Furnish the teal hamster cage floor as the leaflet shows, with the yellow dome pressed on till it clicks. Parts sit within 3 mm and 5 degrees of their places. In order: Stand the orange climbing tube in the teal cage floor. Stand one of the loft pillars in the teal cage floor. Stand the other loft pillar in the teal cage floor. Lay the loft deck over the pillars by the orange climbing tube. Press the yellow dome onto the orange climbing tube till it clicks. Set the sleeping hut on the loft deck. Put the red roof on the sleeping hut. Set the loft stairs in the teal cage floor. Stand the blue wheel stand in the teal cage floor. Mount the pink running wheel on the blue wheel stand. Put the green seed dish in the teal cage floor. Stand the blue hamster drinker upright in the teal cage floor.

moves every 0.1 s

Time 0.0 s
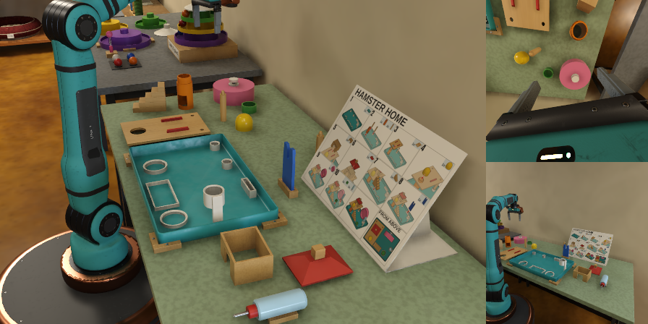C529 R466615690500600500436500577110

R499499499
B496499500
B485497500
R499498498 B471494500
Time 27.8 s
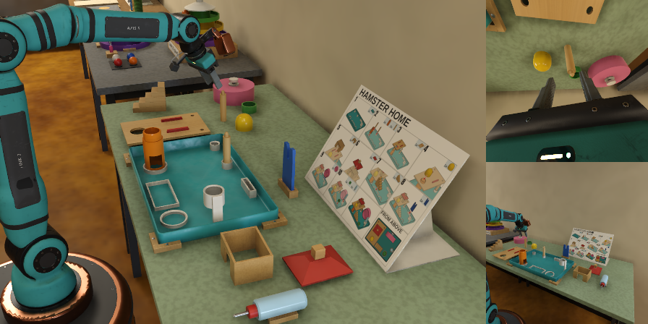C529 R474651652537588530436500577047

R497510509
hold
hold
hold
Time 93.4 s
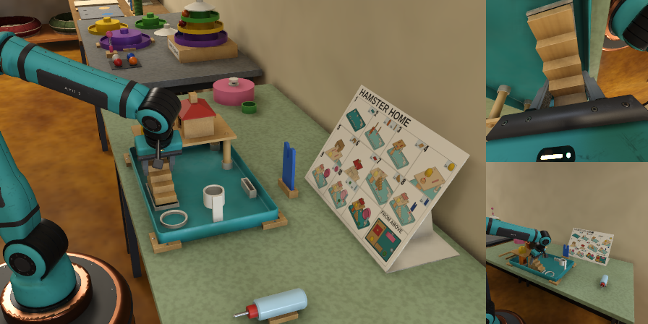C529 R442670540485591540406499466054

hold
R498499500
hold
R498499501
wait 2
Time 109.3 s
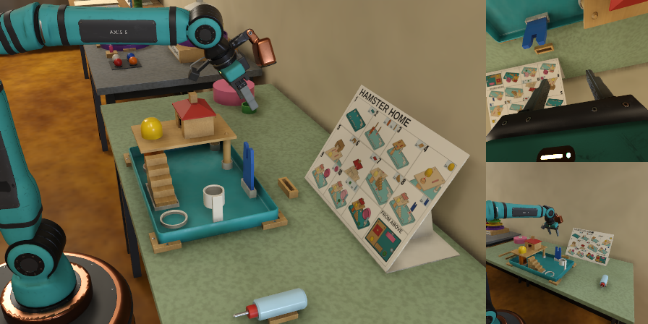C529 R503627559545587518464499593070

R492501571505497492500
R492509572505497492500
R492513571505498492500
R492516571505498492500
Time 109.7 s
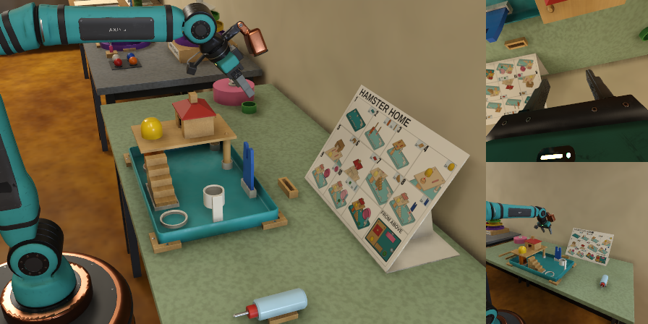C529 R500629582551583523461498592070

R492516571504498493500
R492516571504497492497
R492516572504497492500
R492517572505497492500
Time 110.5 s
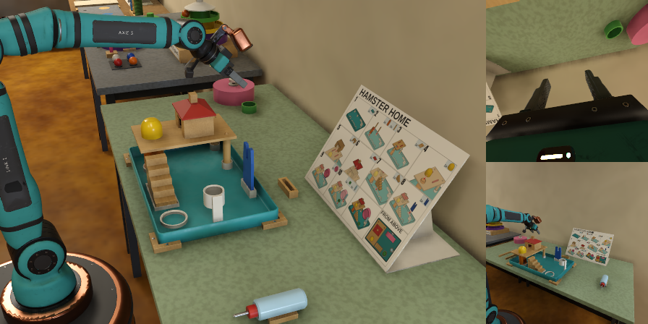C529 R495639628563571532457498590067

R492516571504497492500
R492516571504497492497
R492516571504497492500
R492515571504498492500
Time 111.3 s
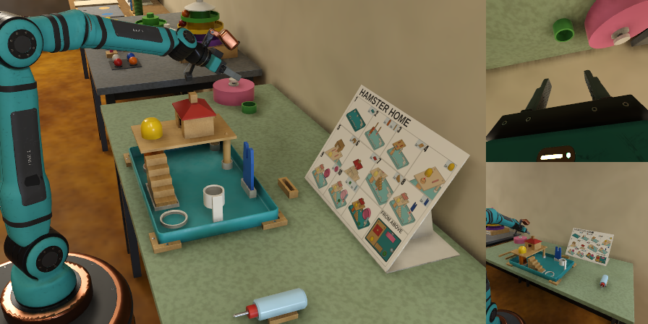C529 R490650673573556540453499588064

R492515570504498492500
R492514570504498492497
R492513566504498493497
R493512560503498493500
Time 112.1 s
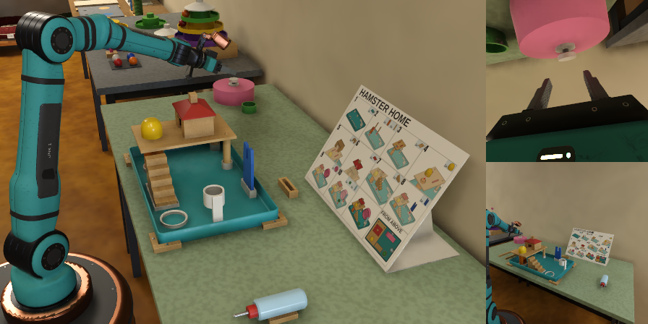C529 R486658710578543545450500587061

hold
R500499501
hold
hold
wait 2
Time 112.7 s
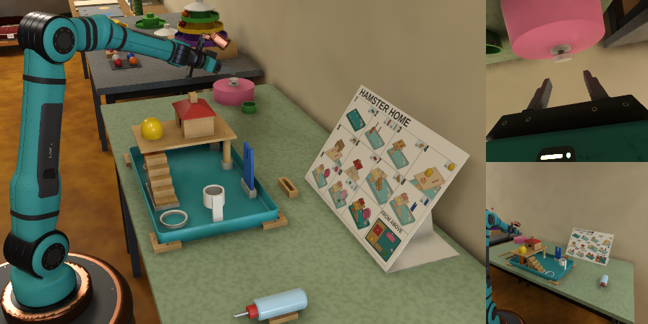C529 R486658712578542546450500586061

hold
R501498498
R501498497
hold
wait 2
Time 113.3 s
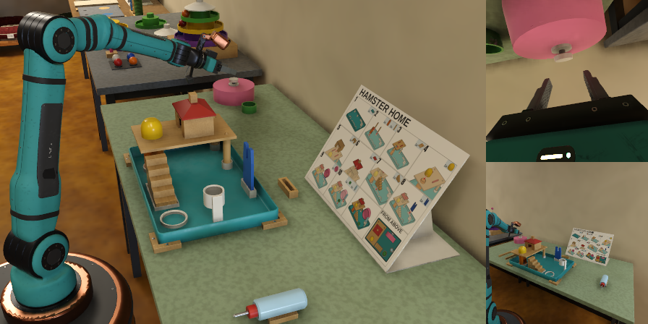C529 R486658711578542546450500586061

hold
R504508501
R507516503
R510523504
R510521504
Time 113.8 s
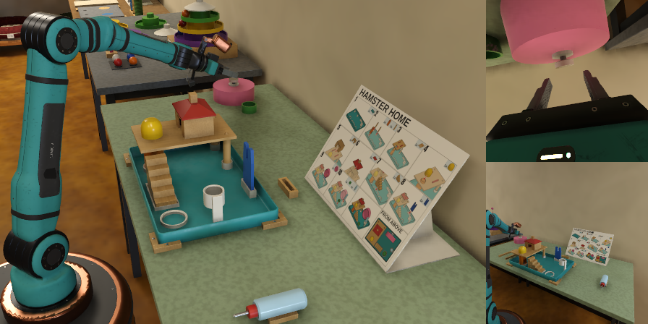C529 R488662712578542546450500586061

R507516502
R505510501
hold
hold
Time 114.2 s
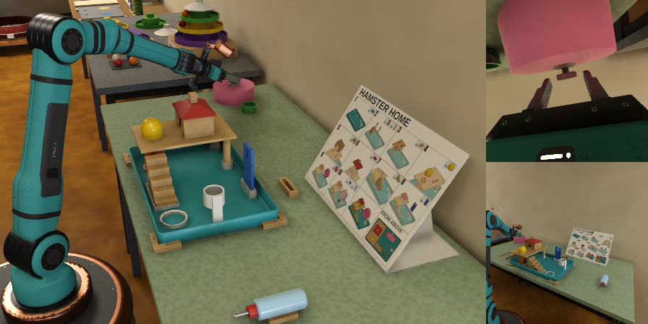C529 R490667713578542546450500586061

hold
R500498499500500500462
hold
hold
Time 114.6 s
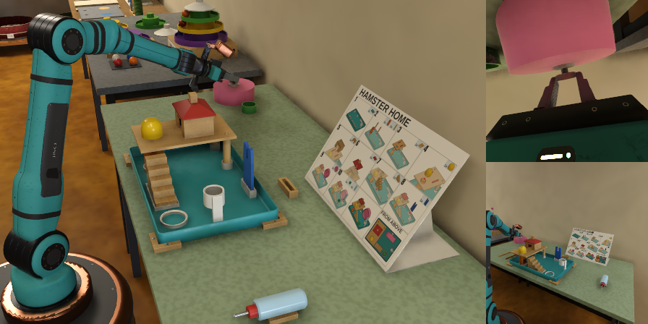C529 R490667713578542546450500586035

hold
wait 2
R499488497
R500476493499500501500
R501462480498500504500
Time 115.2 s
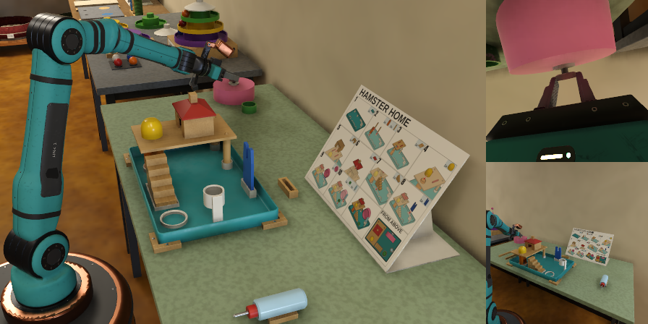C529 R490665713578542546450500586034

R503455466497501508500
R505456450495501512500
R506460440494502514500
R506468434493502516500
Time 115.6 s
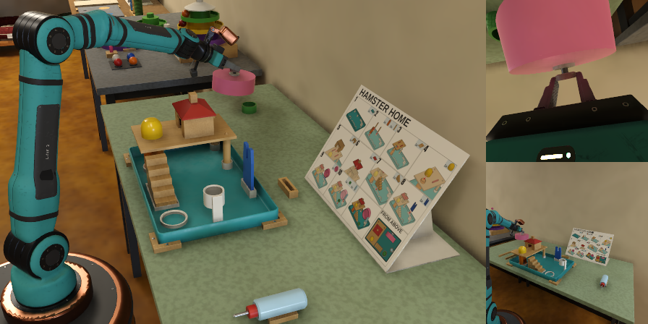C529 R492652700574553542451499587034

R506473432492502516500
R505476430492502517500
R505478429491502517500
R505479427491502518500
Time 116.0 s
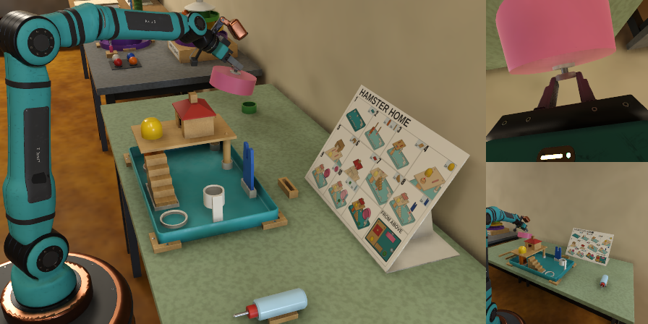C529 R494644678563569535453498588034

R505478427491502517500
R506478427491503517500
R505478427491503517500
R506479427490503517500
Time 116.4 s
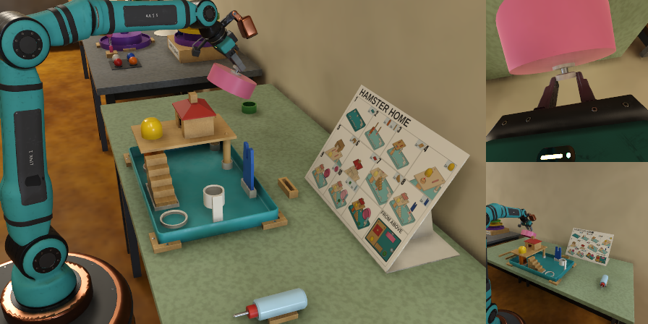C529 R496637655550583527456498590034

R506479426490503517500
R506478426490503517500
R505478426490504517500
R505477426490504517500
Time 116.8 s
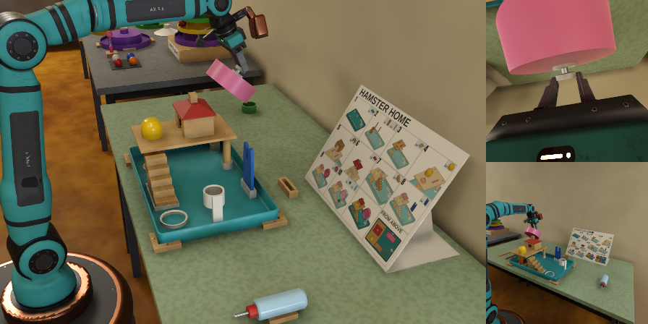C529 R498630631534593516458499591034

R505477426489504517500
R505477426489503517500
R505477426489503517500
R505477426489504516500
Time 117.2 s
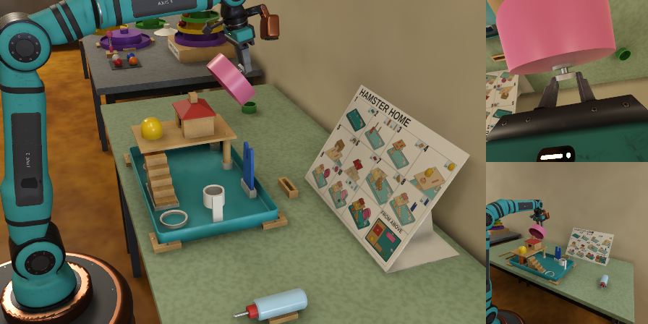C529 R500623608516599505461502592034

R505477426488504516500
R504476426488504516500
R504476426488504516500
R505477425488504516500
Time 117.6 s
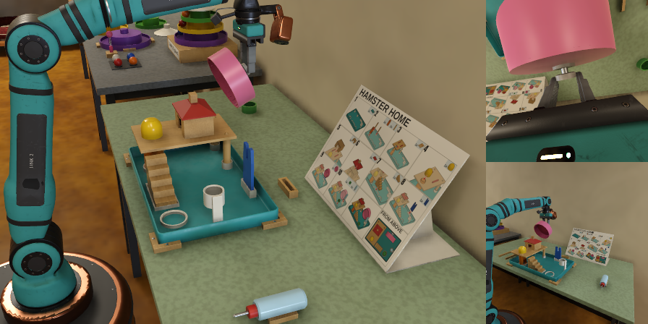C529 R502616585499600493464506593034

R505479425488504515500
R506486424488503514500
R506496425488503512500
R505514430488502511500
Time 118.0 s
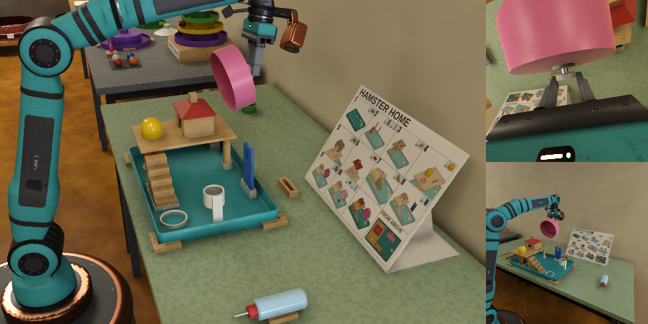C529 R505611561483597482465511593034

R504532439489502511500
R502549453491503512500
R501559465492503512500
R500564478494503509500
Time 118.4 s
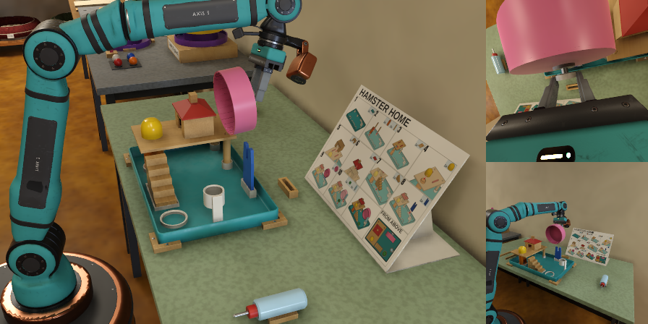C529 R506624544471592474466516593034

R499563486496501506500
R498552494
R498539497
R499524499
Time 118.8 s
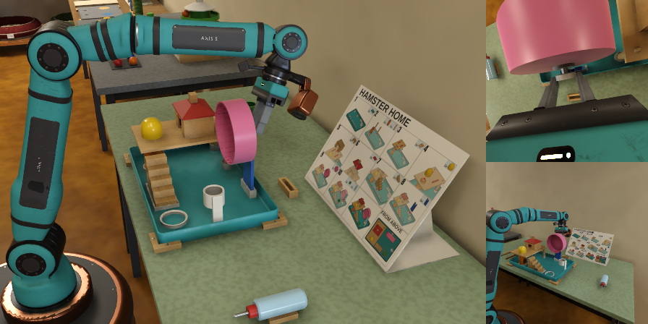C529 R506642540466589471466517593034

R499513500
R499506500
hold
hold
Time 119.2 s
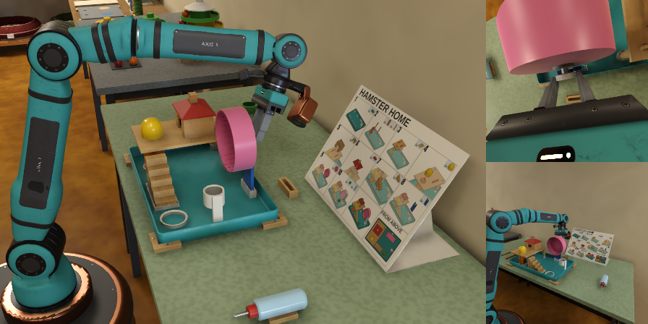C529 R506646540466589471466517593034

hold
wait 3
R497498502
hold
hold
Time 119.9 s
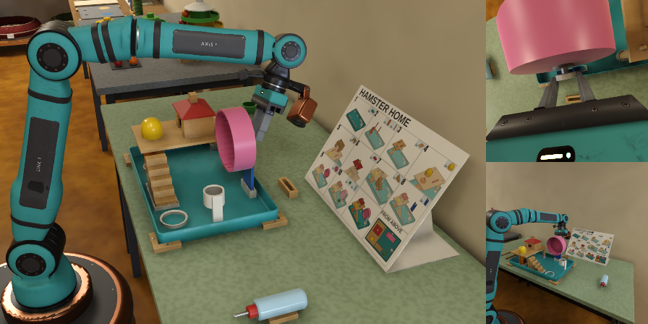C529 R506646541466589471466517593034

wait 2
R498499500
R498500500500501501500
R497502500
R498503500
R498504500
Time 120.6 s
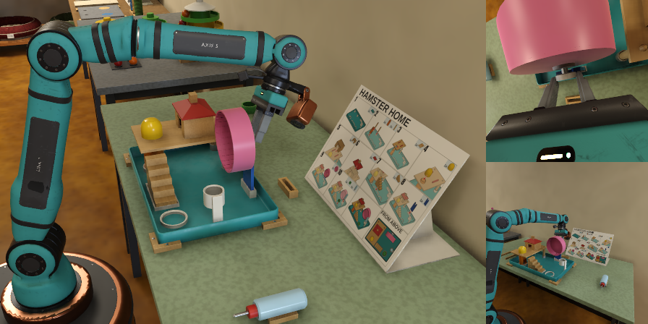C529 R506647541465589471467517593034

R498504500
R498505500
R499506500
R499506501
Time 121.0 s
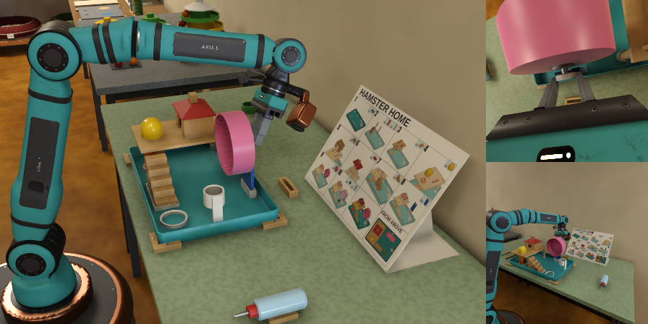C529 R506649541465589471467517593034

R499506501
R499507501
R499498500500500500500
hold
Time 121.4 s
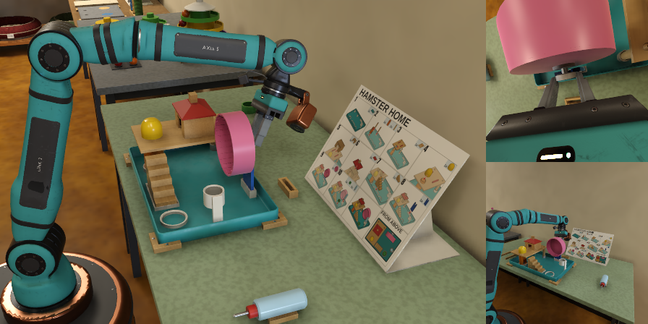C529 R506650541464589471467517593034

hold
hold
hold
hold
R498494501500500499500
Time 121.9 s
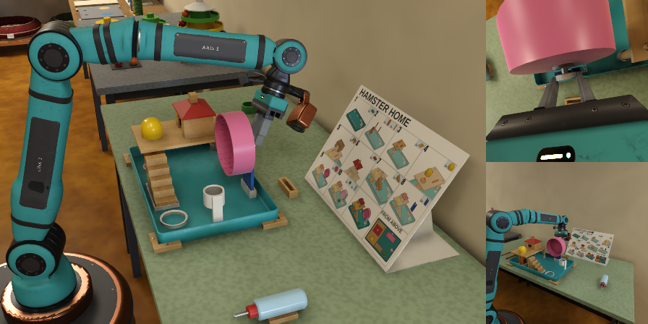C529 R506650541465589471467517593034

R498489501
R498487501
R498489500
hold
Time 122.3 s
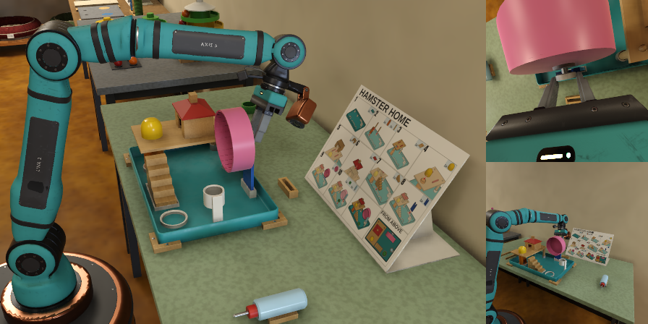C529 R506647541465589471467517593034

hold
hold
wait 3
R500500500
R500501500
